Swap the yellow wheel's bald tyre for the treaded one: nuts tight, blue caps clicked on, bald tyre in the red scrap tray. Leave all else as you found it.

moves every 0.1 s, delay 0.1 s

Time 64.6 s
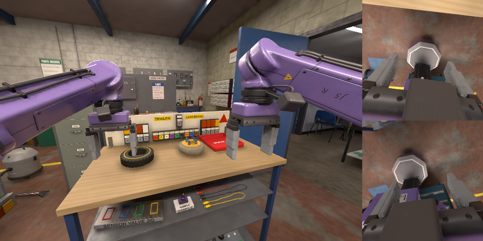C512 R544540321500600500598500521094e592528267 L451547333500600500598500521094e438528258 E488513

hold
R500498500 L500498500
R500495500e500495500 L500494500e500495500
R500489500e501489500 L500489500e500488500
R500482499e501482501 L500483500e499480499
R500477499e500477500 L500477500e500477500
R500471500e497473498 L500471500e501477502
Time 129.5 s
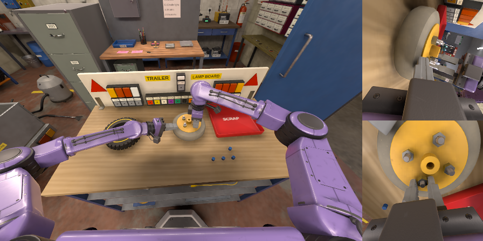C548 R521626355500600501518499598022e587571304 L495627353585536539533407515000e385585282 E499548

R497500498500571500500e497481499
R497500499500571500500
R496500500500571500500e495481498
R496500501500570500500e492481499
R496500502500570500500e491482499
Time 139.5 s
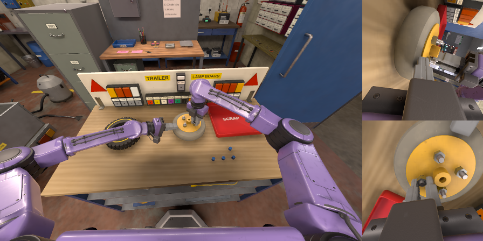C548 R520625356500600500424500565016e585580304 L495627353585536538533407515000e385584282 E499548

R502471499
R506469495500503500500
R519475484500518500500e523483491
R532484472499535500500e541483481
R544494461499548500500e554484471
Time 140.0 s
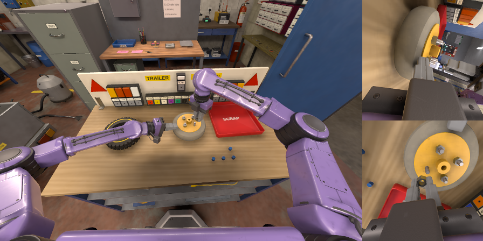C548 R524613352500600501432499574016e589572303 L495627353585536538533407515000e385585282 E499548

R551498455499553500500e556483464
R553503452499556500500e556487457
R551508453498556500500e552491453
R543521460498547500500e543503457
R533535469498535500500
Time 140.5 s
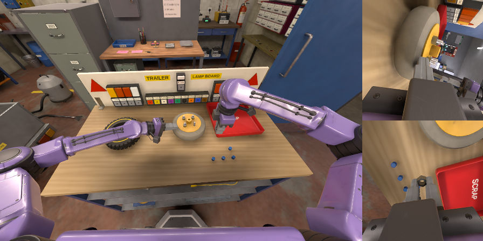C548 R544613334500600501501499600016e613566287 L495626353585536538533407515000e385584282 E499548

R520551481499519500500
R510559491
R503553498500502500500
R500540500
R500527501
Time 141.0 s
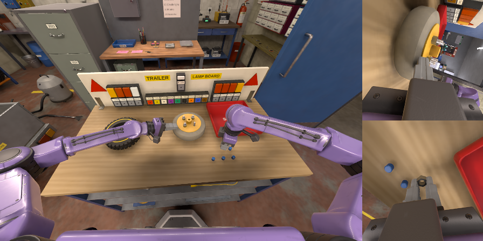C548 R553635325500600500532500595016e621573277 L495627353585536538533407515000e385584282 E499548

R500520500e499511500
R500512501
hold
hold
hold
R500502501500500500510
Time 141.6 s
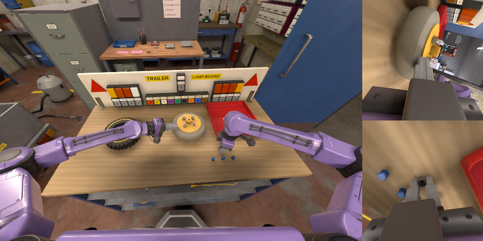C548 R553642326500600500532500595016e621577278 L495627353585536539533407515000e385585282 E499548

hold
hold
hold
R500494501
R500482501
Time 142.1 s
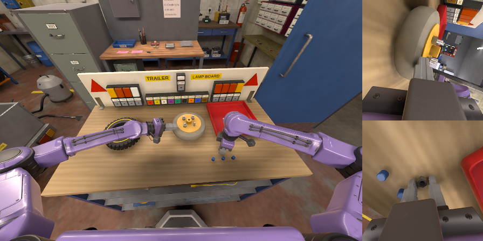C548 R553642325500600500532500595026e621577278 L495627353585536538533407515000e385585282 E499548

R500466502
R499449502
R492442508499505500500e493477508
R480444518499513500500e481474521
R466457530499523500500e468476534
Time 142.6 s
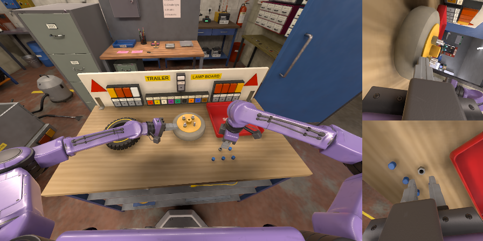C548 R553626326500600501534499594026e621570278 L495627353585536539533407515000e385585282 E499548

R455475541499531500500
R449490546500536500500
R447498548500538500500
R447500549501539500500e439489535
R446502549501539500500e435493530
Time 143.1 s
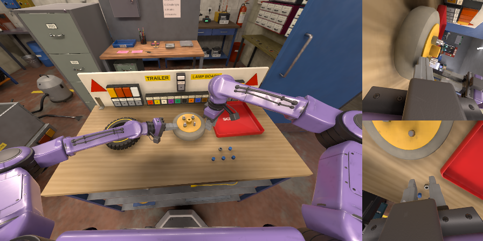C548 R533614343500600499573500569026e601560295 L495627353585536539533407515000e385584282 E499548

R447502548501538500500e432498525
R448502547501537500500
R455506541501532501500
R466513531501524501500
R480521520501514501500
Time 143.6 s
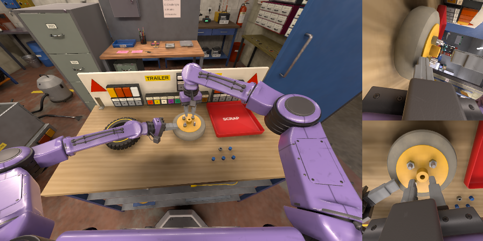C548 R510614364501600499599500517026e570558306 L495627353585536539533407515000e385584282 E499548

R492526511501507500500
R499526505501513500500
R502522501501531500500e503504501
R503516500501548500496e504499500
R504514500501555500500e504496499
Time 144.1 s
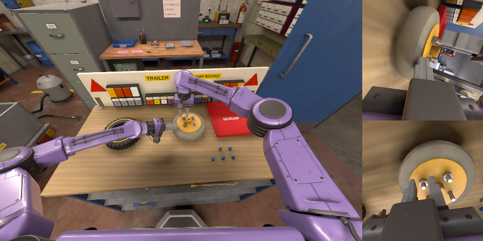C548 R505622369500600499600500496026e561562307 L495627353585536539533407515000e385584282 E499548

R503510500500546500500e501495499
R502506500500527500500
hold
R500501501
hold
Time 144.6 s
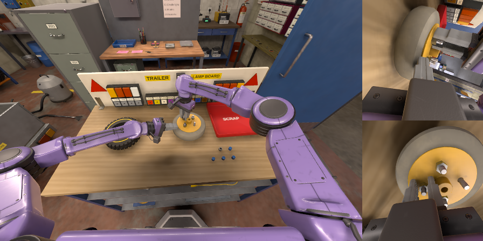C548 R506627368500600500577500436022e562561307 L495627353585536539533407515000e385584282 E499548

hold
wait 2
R501501500500510500500
R501501500500518500478
R501500500500516500500
hold
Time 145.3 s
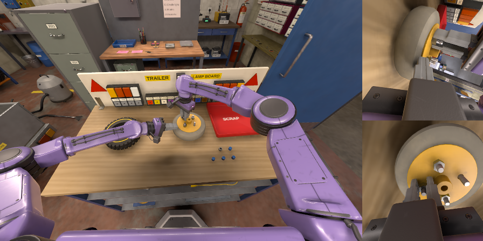C548 R506627368500600500568500426017e562560307 L495627353585536539533407515000e385584282 E499548

hold
R500500501500496500500
R499500502500477500500e502507501
R497500502500455500500
R496500502499440500500
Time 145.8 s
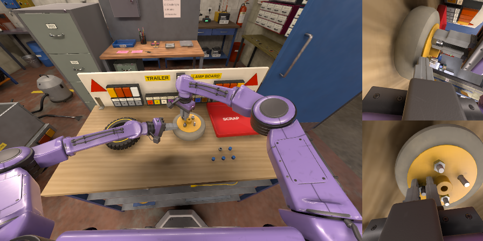C548 R506627368500600500577500436016e562560307 L495627353585536539533407515000e385584282 E499548

R496500502499436500500e500516502
R496500501499435500500
R496500500500435500500
R496500499500435500500e502513501
R496500499500435500500
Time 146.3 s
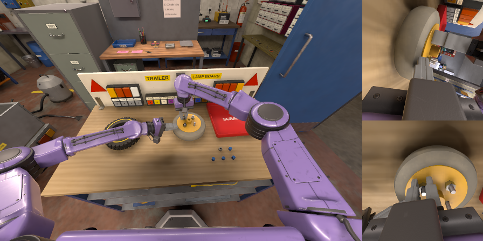C548 R504627368500600500595500531016e562566308 L495627353585536538533407515000e385584282 E499548

R497500498499434500500
R498500497499434500500e501511501
R498500497499435500500
R499500497500435500500e504514501
R500500497500435500500
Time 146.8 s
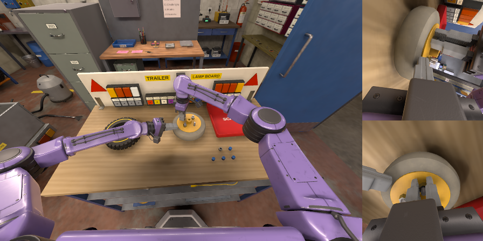C548 R503627367500600500522500598016e562571308 L495627353585536538533407515000e385584282 E499548

R501500497500435500500
R502500497500435500500e505511500
R502500498500438500500
R502500499500457500500
R501500500500483500510
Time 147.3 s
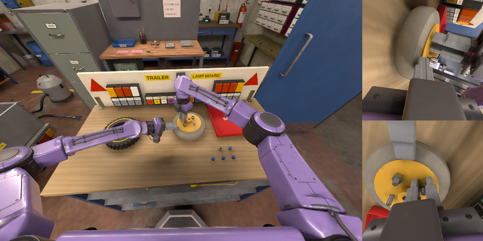C548 R503626365500600500429500571016e564576308 L495626353585536539533407515000e385584282 E499548

R499500502500520500506e498498500
R498501503500548500500
R498501504500565500500e493490501
R499501505500570500500e495489500
R500500506500571500500e494487500
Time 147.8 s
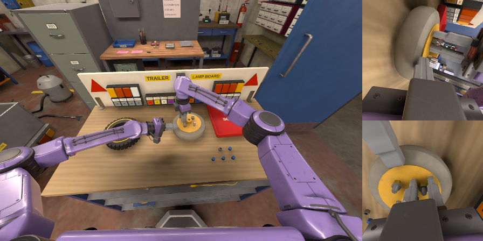C548 R503627366500600500472500596022e564575309 L495627353585536539533407515000e385585282 E499548

R501501505499571500500e495486499
R502501505500571500500e495488500
R502500505500571500500e497490499
R503500504500571500500e498489499
R504500503500571501500e501488499
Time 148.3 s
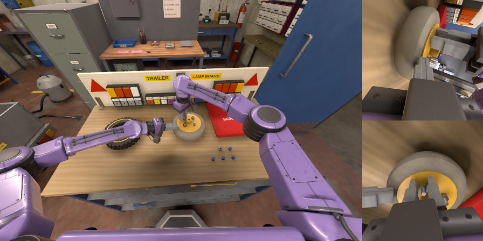C548 R503627368501600500567499575022e562569308 L495627353585536539533407515000e385584282 E499548

R505501502500571501500e502487499
R505501502500570500500e500486498
R505500501500570500500e500485498
R504500500500566500500e501486497
R503500499500546500500e502491498
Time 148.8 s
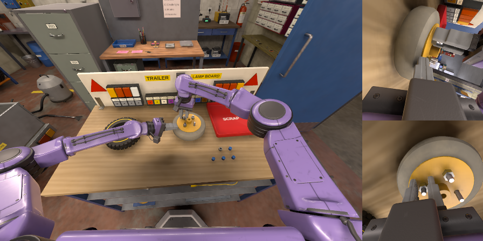C548 R505627369500600500596500473022e562563308 L495627353585536539533407515000e385584282 E499548

R501501500500519500478
R499501502500481500500
R497501503499452500500
R496501502499435500500e499514502
R496501501500430500500e501516503
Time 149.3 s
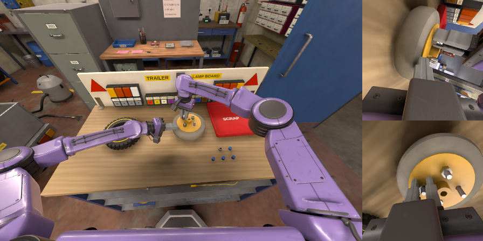C548 R505627369500600500595500469016e561562307 L495626353585536539533407515000e385584282 E499548

R496501500500429501500e502516503
R496501500500429500500e500515502
R496501499500429500500e501513501
R497501498500429500500e502512501
R498501497500429500500
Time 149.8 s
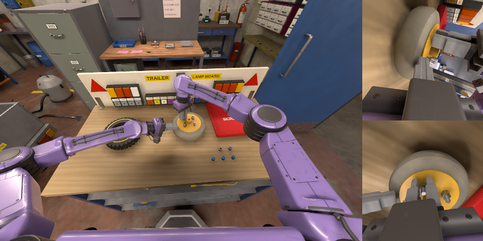C548 R503627368500600500577500564016e562569308 L495627353585536539533407515000e385585282 E499548

R498501497500429500500e503513501
R499501496500429500500
R500501496500429500500e505514501
R501501497500429500500e504513500
R502501497500433500500
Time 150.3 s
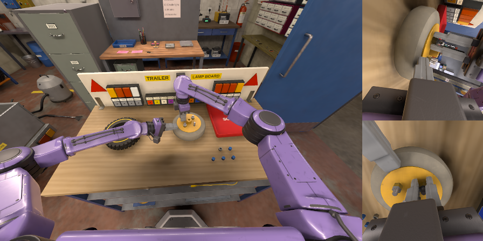C548 R503627366500600500464500593016e563574308 L495627353585536539533407515000e385584282 E499548

R502501499500454500500
R501501500
hold
hold
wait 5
R499502502500525500510e497498501
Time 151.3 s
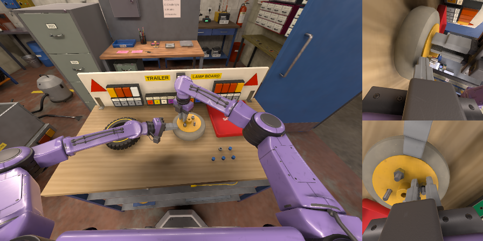C548 R503627365500600500423500564016e565576308 L495627353585536539533407515000e385584282 E499548

R498502503500550500506
R498501504499567500500e494489500
R498500503499570500500e495488499
R500500505500571500500
R501500506500571500500e497489499
